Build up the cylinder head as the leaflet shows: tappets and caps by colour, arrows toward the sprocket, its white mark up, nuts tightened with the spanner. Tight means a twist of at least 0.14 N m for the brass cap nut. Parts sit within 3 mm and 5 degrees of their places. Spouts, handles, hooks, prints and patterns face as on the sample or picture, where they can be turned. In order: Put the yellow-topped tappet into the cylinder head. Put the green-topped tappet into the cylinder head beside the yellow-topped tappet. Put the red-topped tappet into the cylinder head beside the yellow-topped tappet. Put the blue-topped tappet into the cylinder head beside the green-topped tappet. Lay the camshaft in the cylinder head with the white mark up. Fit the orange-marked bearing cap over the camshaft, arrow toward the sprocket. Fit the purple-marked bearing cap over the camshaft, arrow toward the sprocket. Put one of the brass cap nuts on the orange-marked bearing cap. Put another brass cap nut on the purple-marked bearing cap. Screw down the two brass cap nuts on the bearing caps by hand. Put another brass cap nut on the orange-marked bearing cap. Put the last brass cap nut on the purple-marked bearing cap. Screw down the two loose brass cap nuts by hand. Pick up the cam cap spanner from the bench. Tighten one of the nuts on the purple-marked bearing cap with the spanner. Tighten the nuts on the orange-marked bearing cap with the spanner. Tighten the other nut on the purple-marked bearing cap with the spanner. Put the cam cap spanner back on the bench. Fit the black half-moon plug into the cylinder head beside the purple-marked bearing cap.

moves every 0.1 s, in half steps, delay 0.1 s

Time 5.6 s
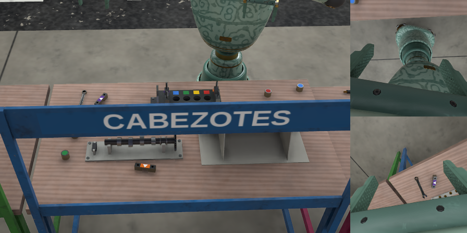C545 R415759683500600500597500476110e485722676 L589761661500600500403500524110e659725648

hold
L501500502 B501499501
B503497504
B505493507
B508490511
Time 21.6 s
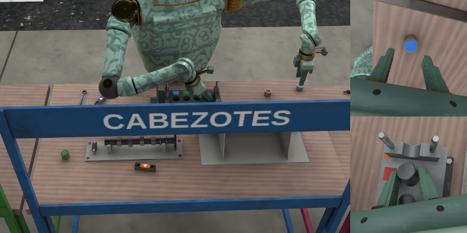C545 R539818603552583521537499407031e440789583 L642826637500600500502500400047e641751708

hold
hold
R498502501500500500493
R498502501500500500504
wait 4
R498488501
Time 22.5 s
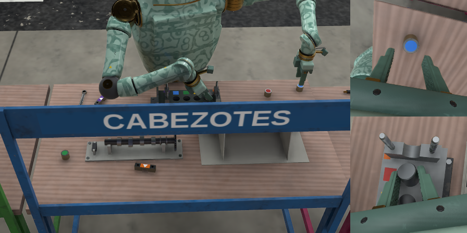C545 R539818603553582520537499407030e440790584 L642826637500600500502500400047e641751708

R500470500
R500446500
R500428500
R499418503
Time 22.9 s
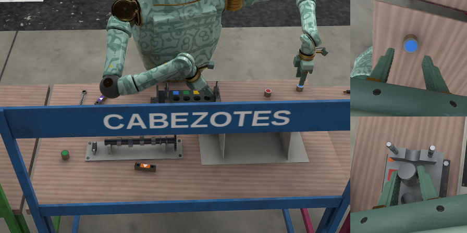C545 R539812603553583520537499407030e441787582 L642826637500600500502500400047e641751708

R502420503499496503500
R514436507496478512500
R530458513490460521500
R540482517482446527500
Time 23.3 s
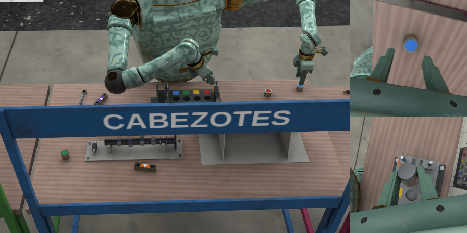C545 R541796604545586524547500412030e448776576 L642826637500600500502500400047e641751708

R543498517477442527500
R544504516474438527500
R545504513471438524500
R545504511467440519500e603430532
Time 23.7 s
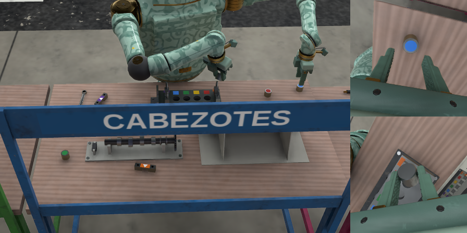C545 R550795608516596521580500439030e471758574 L642826637500600500502500400047e641751708

R547504509464438514500
R550504510463438510500
R552502509462438508500
R553502508462438504500
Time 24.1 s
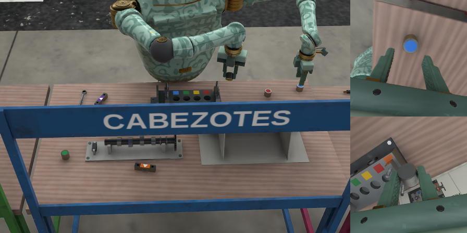C545 R561797610500600498598500480030e491744583 L642826637500600500502500400047e641751708

R556502508461438499500
R559504509462438494500
R559510509463440488500
R560524511466442484500e525508524
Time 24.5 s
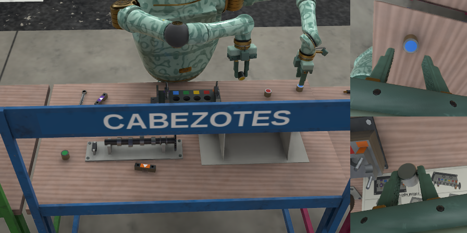C545 R573798611507595471597500525030e504735594 L642826637500600500502500400047e641751708

R555542511470446487500e519544511
R540562509481462489500e511584498
R521578506490478492500e503602493
R507588503e494600494
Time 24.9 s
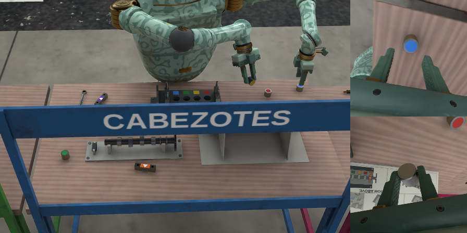C545 R583808613526588459583501555030e509743598 L642826637500600500502500400047e641751708

R499592503e495592503
R498588501501500497500e493582507
R497580502e492570510
R497562502e495554511
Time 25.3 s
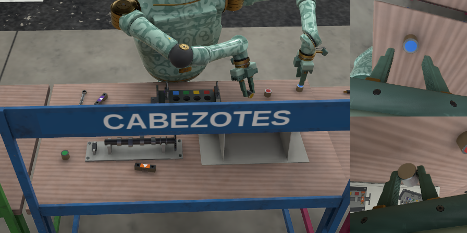C545 R584827613529587459582500557030e508762598 L642826637500600500502500400047e641751708

R498540501e496536508
R498520501
R498506501
R498500501
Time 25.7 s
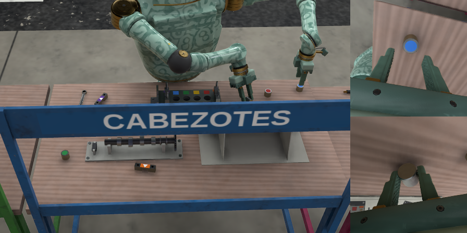C545 R583835613529587459582500557030e507770600 L642826637500600500502500400047e641751708

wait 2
R500502500
R500508500
R498510501
R498510501
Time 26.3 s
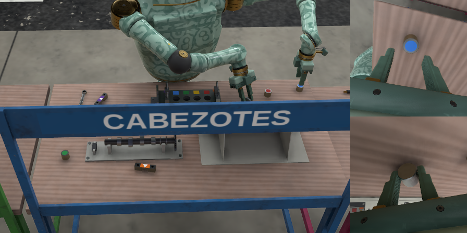C545 R583835613529587459582500557030e507771600 L642826637500600500502500400047e641751708

R500498500
hold
hold
hold
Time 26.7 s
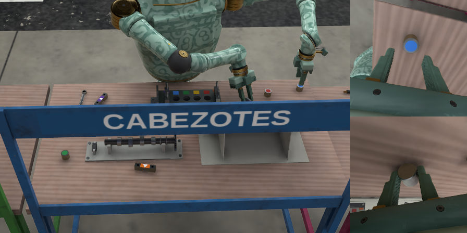C545 R583836613529587459582500558030e507771600 L642826637500600500502500400047e641751708

hold
R498498501
R498500501500500500511
hold
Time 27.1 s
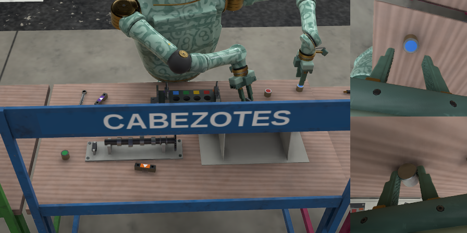C545 R584836613529587459582500557030e507771600 L642826637500600500502500400047e641751708

hold
hold
hold
hold
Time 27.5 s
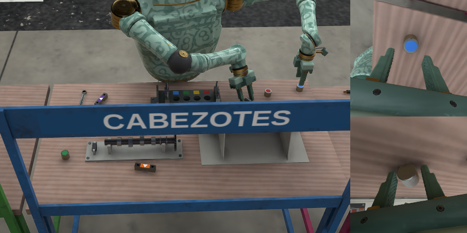C545 R583836613529587459582500557041e507771600 L642826637500600500502500400047e641751708

R496484505
R493470507
R488454508501500502500e501458487
R482442505505500504507e499438481
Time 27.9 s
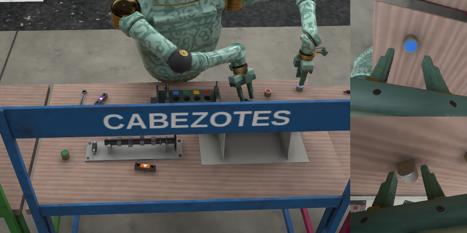C545 R583834614529587459582500557041e507769599 L642826637500600500502500400047e641751708

R472426497511500509500
R460414486518500512500
R451402477523502516500
R443396473525502517500
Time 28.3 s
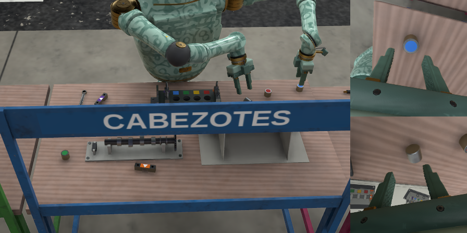C545 R578820614525590464582500558048e504756593 L642826637500600500502500400047e641751708

R431400469525508517500e444446456
R415414465522518514500e431458454
R393438458518530512500e415472451
R377462452516540509500
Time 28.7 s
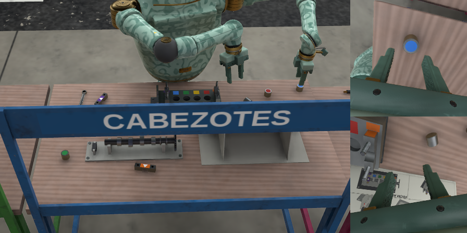C545 R563798607512597481585499552048e492744584 L642827637500600500502500400047e641751708

R367480449512548507500
R364488447511552505500 L497498499500500500496
R362492448511554505500e370514471 L487498494501506504500
R364494451511554505500e365518482 L472498487501512509500
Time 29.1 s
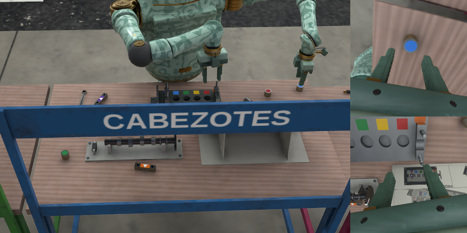C545 R536792596504599487597499522048e468742574 L642826637500600500502500400043e641751708

R363496449509554503500e360518495 L453496476500520514500
R366496450508552502500 L435494467502528521500
R366500447508552502500 L420494459503536527500
R368504446507554500500 L412496458506540530500
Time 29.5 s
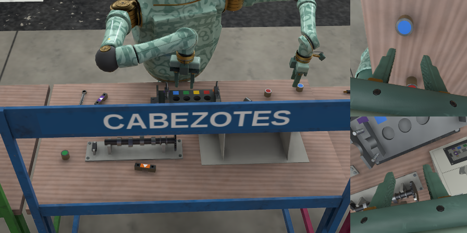C545 R508791586500600494599499484048e439746572 L633826633490599502488500401043e642752703

R367510444507554500500 L409496457508540531500
R369514443504554499500 L412496458510538529500
R368520442503554501500 L409496457512540528500
R370524442503552501500 L410496459513540527500
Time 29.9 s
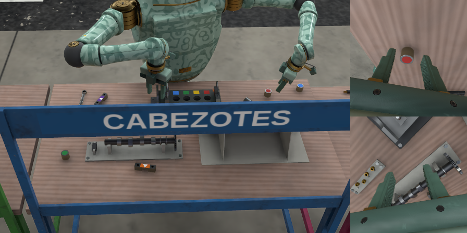C545 R481792574500600499586500449048e410748582 L614825624471595513460500408043e643756687

R371528439503552501500 L413498459517540525500
R373532438500552500500 L417500462518538524500e468510387
R373536438498554501500 L422504463517536522500e460512392
R373536438499554503500 L433506468515532519500
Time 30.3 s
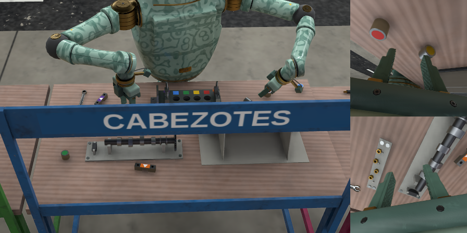C545 R455798561501600501561500421048e392750597 L595825615460585535435500424043e638759664

R373536438499552503500 L450508478513524513500
R374538440499550503500 L467508486507516507500
R379540444499546503500 L484504494
R386544448499540503500 L497502499501502502500
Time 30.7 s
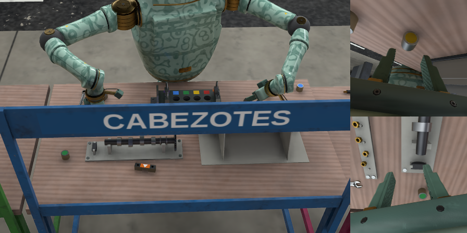C545 R429805548501600501527501404048e386751606 L584827610460577550422500438043e630762648

R399548457498530501500
R411554463497520502500 L500500500
R423556472497512502500
R434556477
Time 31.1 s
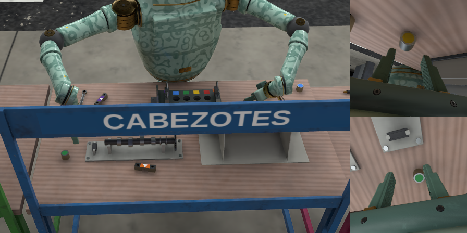C545 R409815538501600501505500400048e385753606 L584827609460576551421500438043e630762647

R450544483499502503500
R466530489
R482516495
R493506500
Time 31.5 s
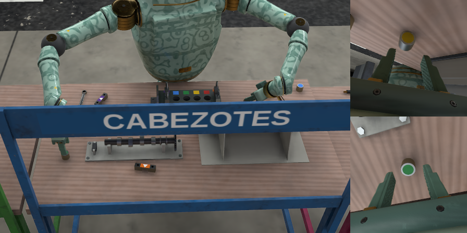C545 R398824534500600501503501400048e387755604 L583827609460576551421500438043e630762647

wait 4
L501500502
hold
hold
hold
L500506507504502502497
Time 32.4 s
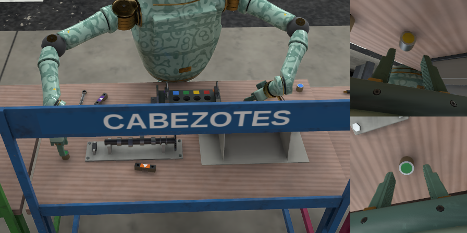C545 R397825534500600500503500400048e387756604 L584827609460576551421500438043e630762647

L501516512509502506500
L497524514510502508500
L496528515508504504500
L493528514504502502500
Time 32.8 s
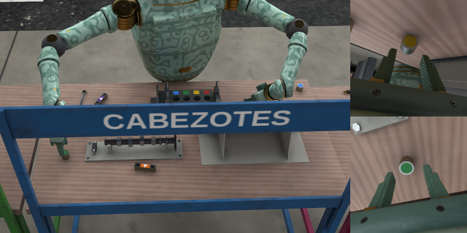C545 R397825534500600500503500400048e387756604 L583830611458572555420500439040e629765646

L490528514
L492526513
L493522512
L496512508
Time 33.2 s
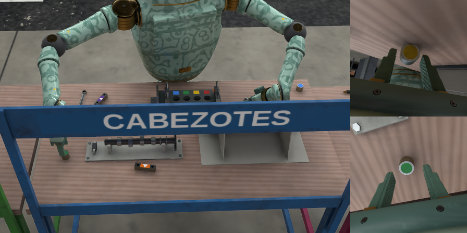C545 R397825534500600500503500400048e387756604 L582835614458571557420500440040e628768647

hold
hold
L500500500500500500483
hold
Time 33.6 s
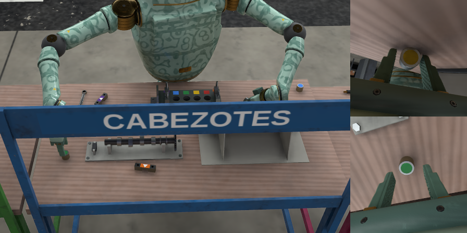C545 R397825534500600500503500400048e387756604 L581838615458571557420500440040e628769647

hold
hold
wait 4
L501490502496504498500
L504484502490510492500
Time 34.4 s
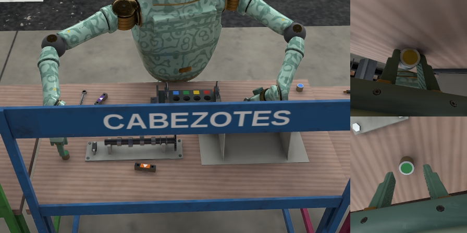C545 R397825534500600500503500400048e387756604 L581838615458571557420500440028e628769647

L506486501476522485500
L508494502464532478500
L508498502458536477500
L508500502455538479500
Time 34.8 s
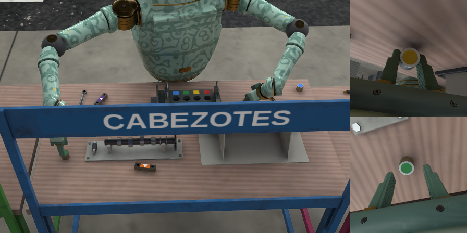C545 R397825534500600500503500400048e387756604 L582836615473583549412500453028e630764649

L509502499453538483500
L508502497452538486500
L504500495453538491500
L502500496452538493500
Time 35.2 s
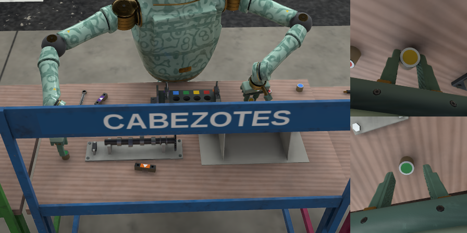C545 R397825534500600500503500400048e387756604 L584836615495598522402500479028e634760654

L502500496450538497500
L501500497450538500500
L498498497450538504500
L495496496450538507500
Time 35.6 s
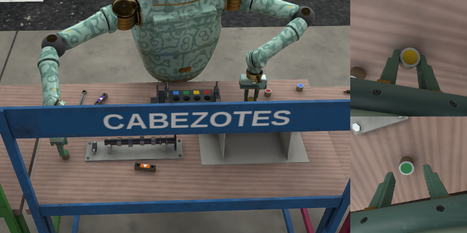C545 R397825534500600500503500400048e387756604 L584836614499600490400500504028e639760666

L495496496450536512500
L493496497452538515500
L493498500454538518500
L494500502457534519500
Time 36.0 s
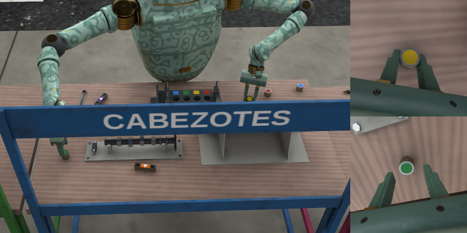C545 R397825534500600500503500400048e387756604 L583835612483587454406500535028e642761684

L497506502467524515500
L498512501481516511500
L500510500492508506500
hold
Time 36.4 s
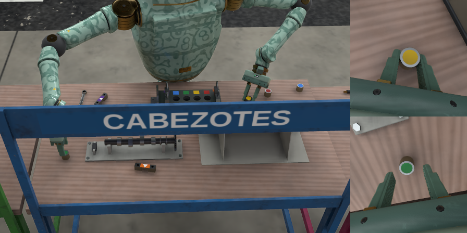C545 R397825534500600500503500400048e387756604 L581836613463571440415500552028e642761695

hold
hold
L502502499
L500504500
L500506500
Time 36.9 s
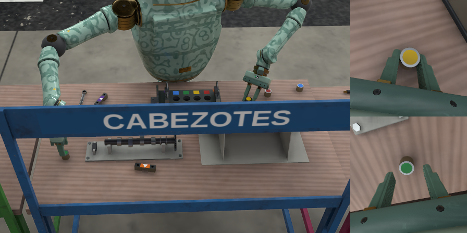C545 R397825534500600500503500400048e387756604 L581837613462571440415500553028e642761695

L500506500
L500498500
L501498502
hold
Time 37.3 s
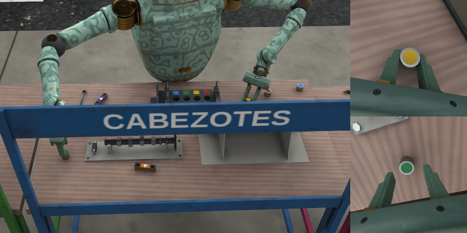C545 R397825534500600500503500400048e387756604 L581838613462571440415500553028e642761695

hold
hold
hold
L500500500500500500512
hold
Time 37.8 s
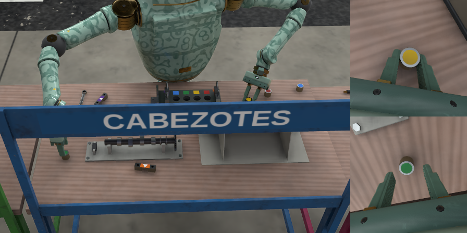C545 R397825534500600500503500400048e387756604 L581838613462571440415500553030e642761695

hold
hold
L503490508
L506480513502500499500
L509472513508500494500
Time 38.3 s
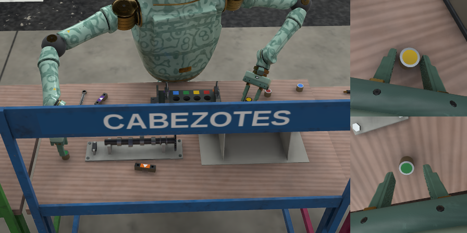C545 R397825534500600500503500400048e387756604 L581837613462571440415500553040e642761695

L508470512518500488506
L501476504533500481500
L494482499546500475500e505484417
L491484497551500471500e499468379
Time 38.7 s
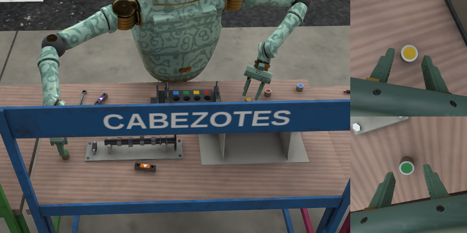C545 R397825534500600500503500400048e387756604 L583832615467578447415501553046e642757695

L492484496551502468500e488444359
L495482496548502471500e472430360
L498482497544500473500e460420371
L499486498533498478500e457428399
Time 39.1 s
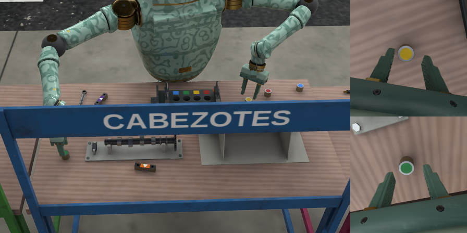C545 R397825534500600500503500400048e387755604 L582828614488598482416500554046e640747668

L501490497522500486500e462446432
L499492498512500492500e480468466
Le490488485
hold
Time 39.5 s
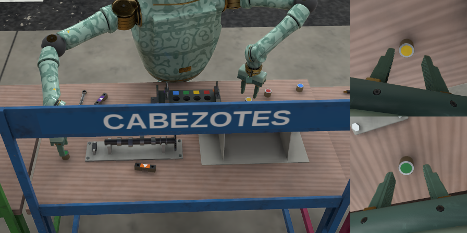C545 R397825534500600500503500400048e387756604 L582826614500600500415500553046e633736653

hold
L501500502500488500500
L500500500500474500500
L500500500500454500500
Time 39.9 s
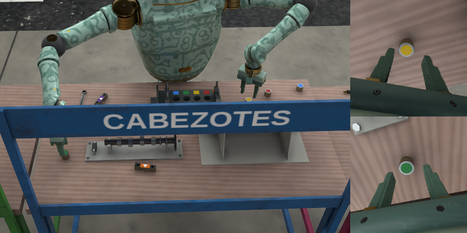C545 R397825534500600500503500400048e387756604 L582826614500600500414500551046e633736653

L500500500500436500500
L501502502500426500500
L501502502500422500500
L501500502500422500500
